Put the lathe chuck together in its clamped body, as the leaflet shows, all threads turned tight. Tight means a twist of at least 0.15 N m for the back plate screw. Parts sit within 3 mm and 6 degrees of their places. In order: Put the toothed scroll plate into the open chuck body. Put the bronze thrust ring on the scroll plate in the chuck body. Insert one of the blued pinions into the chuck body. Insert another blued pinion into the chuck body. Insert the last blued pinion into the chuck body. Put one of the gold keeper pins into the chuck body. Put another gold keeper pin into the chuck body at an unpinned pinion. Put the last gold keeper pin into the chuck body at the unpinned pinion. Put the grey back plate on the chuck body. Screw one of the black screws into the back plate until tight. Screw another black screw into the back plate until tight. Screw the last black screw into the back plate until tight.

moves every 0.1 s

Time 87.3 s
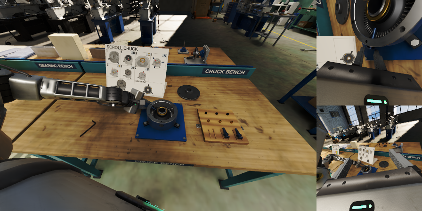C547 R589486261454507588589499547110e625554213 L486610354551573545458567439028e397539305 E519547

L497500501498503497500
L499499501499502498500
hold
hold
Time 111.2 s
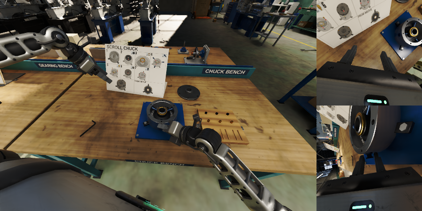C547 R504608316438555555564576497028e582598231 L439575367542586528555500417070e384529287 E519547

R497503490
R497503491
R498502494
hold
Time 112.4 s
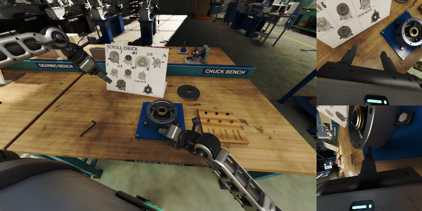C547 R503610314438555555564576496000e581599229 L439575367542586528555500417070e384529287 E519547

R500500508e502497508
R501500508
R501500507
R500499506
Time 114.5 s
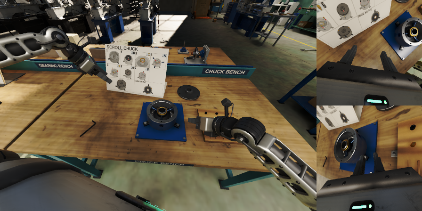C547 R543602324461566565592534521025e605583232 L439575367542586528555500417070e384529287 E519547

R539499516511494487500
R539500515511494487500
R537501515511494488500
R534503514511494490500
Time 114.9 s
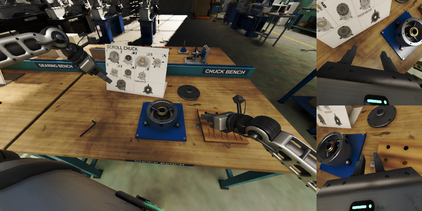C547 R559603331467561572594511533025e613575229 L439575367542586528555500417070e384529287 E519547

R529506512509495491500
R522509508507496493500
R513511505505497496500
R505512502
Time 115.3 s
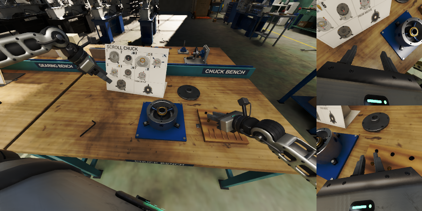C547 R568607334468557576592500539025e615572226 L439575367542586528555500417070e384529287 E519547

R501508500
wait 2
R500500500
R500501500
R500506501
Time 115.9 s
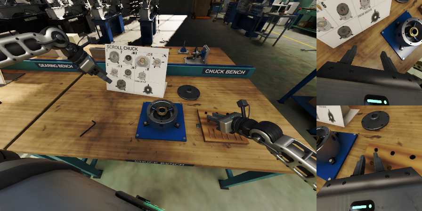C547 R568608334468557576592500539025e615573226 L439575367542586528555500417070e384529287 E519547

R500512501
R500516500
R500516500
R500513500
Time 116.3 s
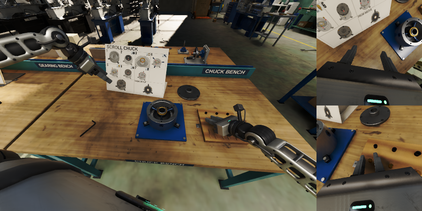C547 R568615334468557576592500539025e613575226 L439575367542586528555500417070e384529287 E519547

R500509500
R500505500
hold
hold
R500500500500500500475
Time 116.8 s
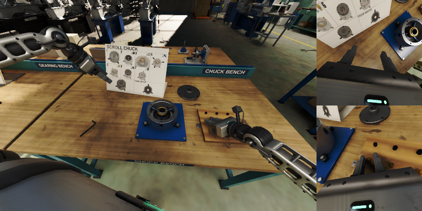C547 R568617334468557576592500539025e612576226 L439575367542586528555500417070e384529287 E519547

hold
hold
hold
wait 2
R500490500
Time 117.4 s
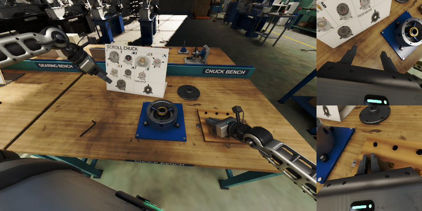C547 R568617334468557576592500539011e612576226 L439575367542586528555500417070e384529287 E519547

R498480500
R491471502500499500500
R481467504500498500500e501494513
R467469507500496500500
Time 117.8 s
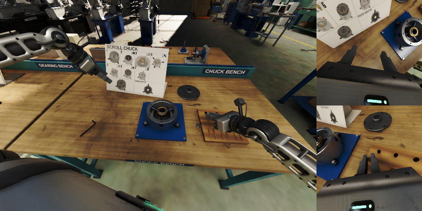C547 R564605335467557575592500540011e613574229 L439575367542586528555500417070e384529287 E519547

R457475510500495500500
R451481511500495500500
R450485511500494500500
R449489511500494500500
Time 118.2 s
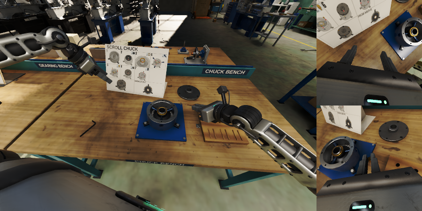C547 R543596339461557572588500548011e606578242 L439575367542587528555500417070e384529287 E519547

R449492510500494500500
R448493510500494500500
R448494511500495500500e470502531
R448495511500495500500
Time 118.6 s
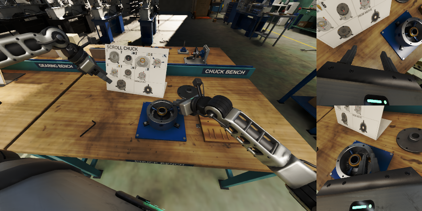C547 R520593344455557568583500555011e593581256 L439575367542587528555500417070e384529287 E519547

R449496511500494500500
R451498510500494501500
R455500509501495501500
R464503507501496500500
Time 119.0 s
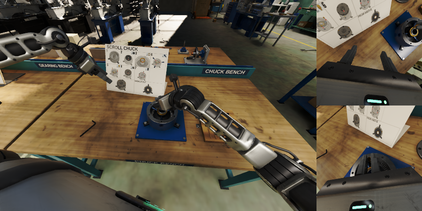C547 R498592349449557565578500562011e578580266 L439575367542586528555500417070e384529287 E519547

R473505505500497500500
R484508503500498500500
R494510501
R499507500
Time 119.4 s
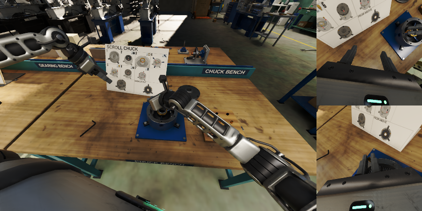C547 R490595351447557563576500564011e572580269 L439575367542586528555500417070e384529287 E519547

hold
R500500500
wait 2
R500502500
R501505500499500500500
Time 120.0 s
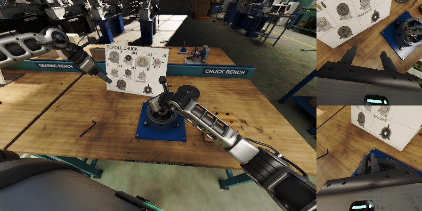C547 R490597351447557563576500564011e572580268 L439575367542586528555500417070e384529287 E519547

R501507500
R500506500
R500506500
R500506500
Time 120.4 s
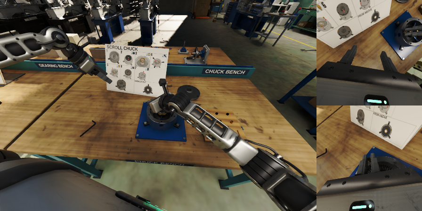C547 R490600351447557562576500565011e571581268 L439575367542586528555500417070e384529287 E519547

R501506500
R500505500
R500505500
R500503500
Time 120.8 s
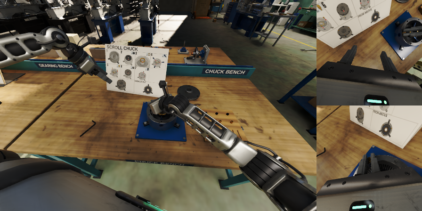C547 R491601351447557563576500565011e571582267 L439575367542586528555500417070e384529287 E519547

hold
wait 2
R500500500499500500514
hold
hold
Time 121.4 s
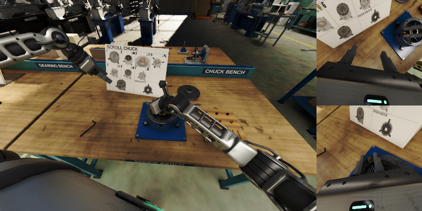C547 R491601351447558562576501565025e571582267 L439575367542586528555500417070e384529287 E519547

hold
R500499500
R500491500
R502482500
R512481498500502500500
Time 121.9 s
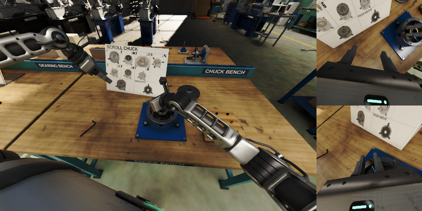C547 R492596351447558562577501564025e572581268 L439575367542586528555500417070e384529287 E519547

R524484495500503499500
R537489493500505500500
R547493492500506500500
R552498490500507500500
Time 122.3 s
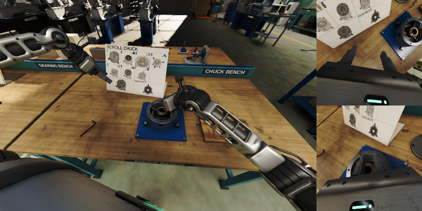C547 R509592347453558567582500558025e583581263 L439575367542586528555500417070e384529287 E519547

R553500490500507500500
R553502490500507500500e535497473
R553503491500507500500e534495472
R553505490500507500500e531494470
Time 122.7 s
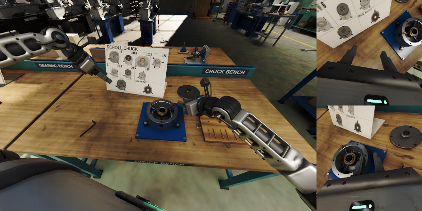C547 R533593342460558571588500548025e598580251 L439575367542586528555500417070e384529287 E519547

R553504490500507500500
R553506490500507500500
R553507491500507500500
R552508490500507500500
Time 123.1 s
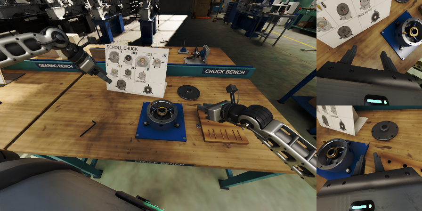C547 R556596338468557575592500539025e609576237 L439575367542586528555500417070e384529287 E519547

R552509490500507500500
R550512491500506499500
R546514492500506499500
R537516493500505500500
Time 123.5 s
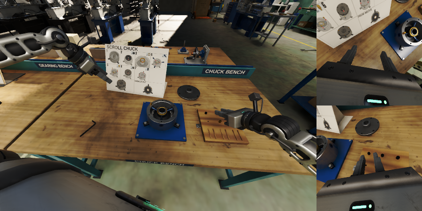C547 R577601334476558578595500530025e616571225 L439575367542586528555500417070e384529287 E519547

R527519494500504500500
R515517497e502497494
R505514499
R501508500
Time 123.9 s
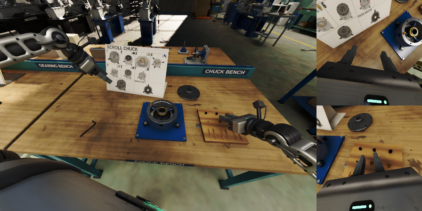C547 R583608332478558579596500527025e618570221 L439575367542586528555500417070e384529287 E519547

hold
hold
R499507500
R499513501
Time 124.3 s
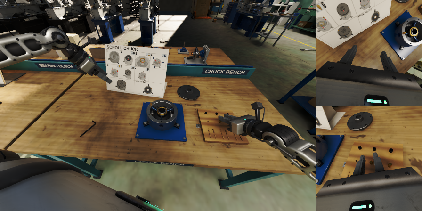C547 R583610333478558579596500527025e617570221 L439575367542586528555500417070e384529287 E519547

R500516501
R500515500
R500513499
R500509500
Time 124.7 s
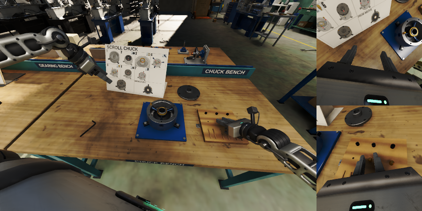C547 R583616333478557579596500527025e616573221 L439575367542586528555500417070e384529287 E519547

R500505500
R500502500
hold
R500500500500500500475
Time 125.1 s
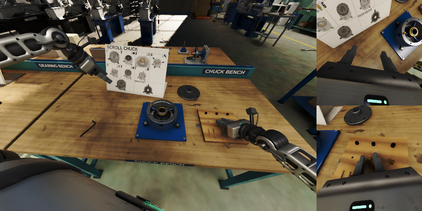C547 R583617333478558579596500527025e615573221 L439575367542586528555500417070e384529287 E519547

hold
hold
hold
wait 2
R500491500
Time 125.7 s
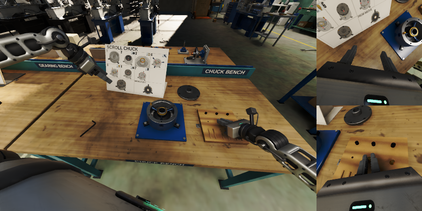C547 R583617333478558579596500527011e615573221 L439575367542586528555500417070e384529287 E519547

R498481501
R490475503500499500500
R479475505500498500500
R467476509500497500500
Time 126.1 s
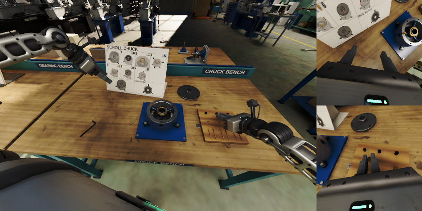C547 R576606334476558578596500529011e616572223 L439575367542586528555500417070e384529287 E519547

R459478511500496500500e491508524
R454482511500495500500
R453485511500495500500
R452486512500495501500
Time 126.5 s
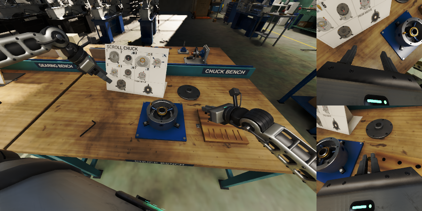C547 R556598339471558576593500536011e610577234 L439575367542586528555500417070e384529287 E519547

R452488512500495500500
R452490512500495500500
R452490512500495500500
R455492511500495500500
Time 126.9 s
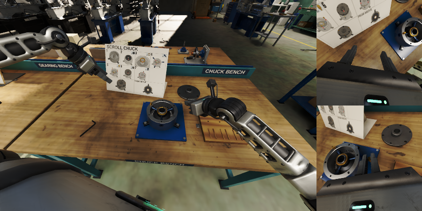C547 R535593345465558574590500543011e599581248 L439575367542586528555500417070e384529287 E519547

R460495510501495500500
R468500508500496500500e482500518
R476503506500498500500e486500512
R486507503
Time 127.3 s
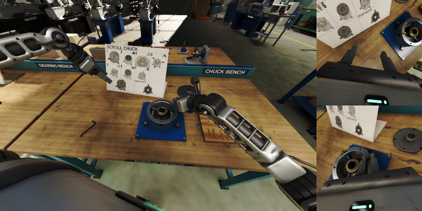C547 R522594348461558572588499547011e590582256 L439575367542586528555500417070e384529287 E519547

R495509501500499501500
R499507499
R500503499500500500500
R500500500
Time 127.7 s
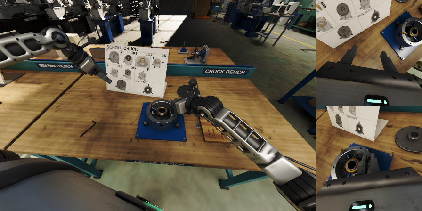C547 R521596348461557572588500548011e589583256 L439575367542586528555500417070e384529287 E519547

hold
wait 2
R501501500
R501504500
R501506500
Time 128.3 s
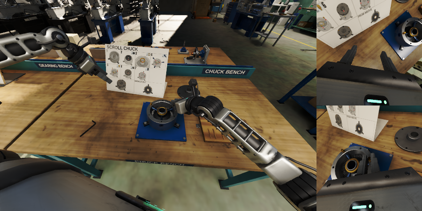C547 R522597348461557572588500548011e589583256 L439575367542586528555500417070e384529287 E519547

R501506500500500499500
R500506500
R500505501
R500507500
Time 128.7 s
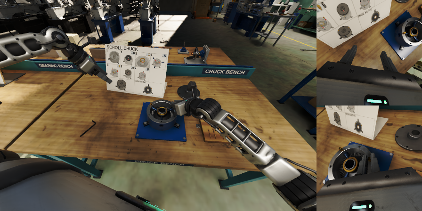C547 R522600349461558572588499548011e589584255 L439575367542586528555500417070e384529287 E519547

R500505500
R500505500
R500504500
hold
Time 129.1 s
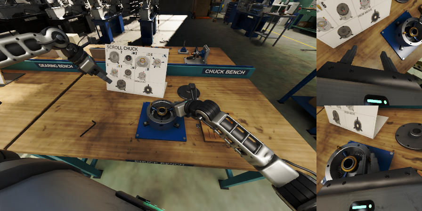C547 R522602349461558572588499548011e588584255 L439575367542586528555500417070e384529287 E519547

hold
hold
R500500500499500500514
hold
R500500500500500500500
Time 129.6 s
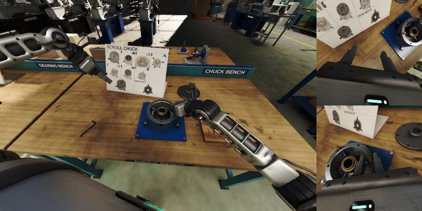C547 R522602348461558571588500548024e588584255 L439575367542586528555500417070e384529287 E519547

hold
R500498500
R500492500
R502485500
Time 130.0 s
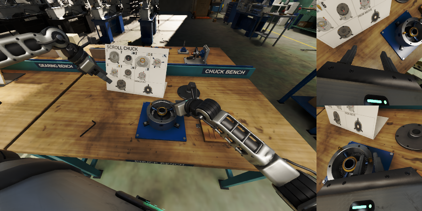C547 R522599348461558572588500548025e589584255 L439575367542586528555500417070e384529287 E519547

R509485498500501500500
R519488496500502500500
R532494494500504500500
R542497492500506500500
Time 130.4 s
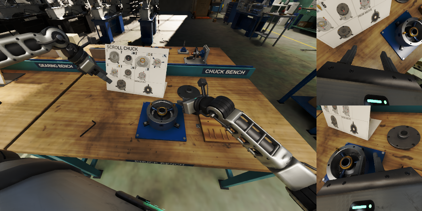C547 R532595346465558573590499544025e594582252 L439575367542586528555500417070e384529287 E519547

R548501489500506500500
R551502489500506500500
R551503489500507500500e527489472
R551504489500507500500
